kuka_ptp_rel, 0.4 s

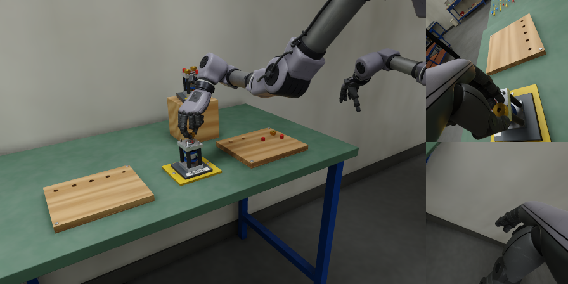R joints 20 0 75 163 55 -172, 612 -203 945, 4 -22 -98, 99 -12 7, 96, tips 15 -12 123, 26 105 124, 5 106 125, -16 106 122, -40 102 103. L joints 26 17 59 -18 -103 115, 458 521 972, 0 0 -100, 60 -80 0, 20, tips 15 -28 124, 22 -63 125, 5 -63 125, -11 -40 66, -27 -37 59. Torso joints 644. Base. Camera -516 721 1365, 88 -25 -40, -28 -96 -3

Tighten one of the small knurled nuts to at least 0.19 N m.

R: PTP_REL {A1 0.01, A2 -0.05, A3 -0.03, A4 -0.04, A5 -0.02, A6 0.03}
L: PTP_REL {A1 -12.72, A2 2.07, A3 17.38, A4 -0.30, A5 14.11, A6 -26.92}
L: GRIP(2.8)
L: SET_thumb({thumb_x 0.7, thumb_y -10.4, thumb_z -3.0})
L: SET_index({index_x -1.0, index_y 6.2, index_z -1.0})
L: SET_middle({middle_x 0.0, middle_y 5.9, middle_z -2.8})
L: SET_ring({ring_x 0.0, ring_y 0.1, ring_z -5.1})
L: SET_little({little_x 0.3, little_y -0.1, little_z -3.1})
